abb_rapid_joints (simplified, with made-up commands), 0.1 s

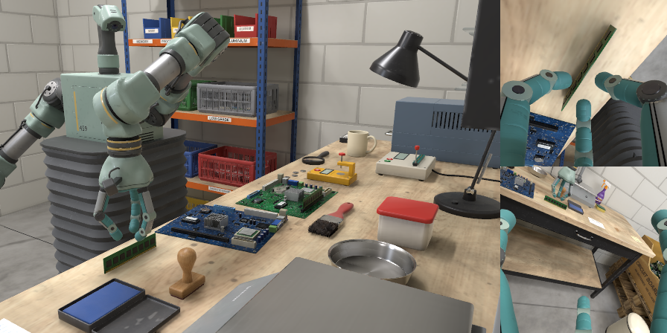R joints 32 25 8 124 -107 98 -141, 429 -119 202, 20 98 -7, 98 -20 -1, 142, tips 0 -82 147, 71 41 147, -71 41 147. L joints -33 129 5 90 -73 72 -46, 449 509 59, 0 0 -100, 87 -50 0, 30, tips 0 23 146, 20 -12 146, -20 -12 146. Torso joints 315. Camera 974 1077 383, -83 -49 -25, -51 86 1
T_ROB_R: MoveAbsJ [32.4,25.4,7.5,123.7,-106.5,97.5,-141.3], v10, fine, tool0;
T_ROB_R: g_MoveTo 142.1;
T_ROB_R: Set_thumb [0.0,-81.8,146.7];
T_ROB_R: Set_index [70.7,40.8,146.7];
T_ROB_R: Set_middle [-70.7,40.8,146.7];
T_ROB_L: MoveAbsJ [-33.3,128.7,5.4,89.7,-73.2,71.7,-46.2], v10, fine, tool0;
T_ROB_L: g_MoveTo 29.8;
T_ROB_L: Set_thumb [0.0,22.5,146.3];
T_ROB_L: Set_index [20.0,-11.5,146.3];
T_ROB_L: Set_middle [-20.0,-11.5,146.3];
Set_torso [315.2];

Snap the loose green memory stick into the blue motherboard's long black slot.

T_ROB_R: MoveAbsJ [32.4,25.4,7.5,123.6,-106.5,97.5,-141.3], v10, fine, tool0;
T_ROB_L: MoveAbsJ [-33.8,128.6,5.5,89.8,-73.3,71.1,-45.9], v20, fine, tool0;
T_ROB_L: g_MoveTo 29.5;
T_ROB_L: Set_thumb [0.0,22.6,146.3];
T_ROB_L: Set_index [20.2,-11.5,146.2];
T_ROB_L: Set_middle [-20.0,-11.7,146.2];
